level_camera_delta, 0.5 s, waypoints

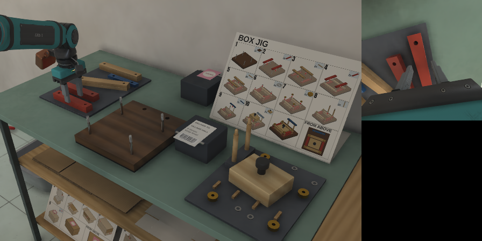R -387 682 1232, 1 100 0, -60 1 -80, 47. Base. Camera 730, 0 54 84, 100 1 0

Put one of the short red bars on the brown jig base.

R500513500 B500500500
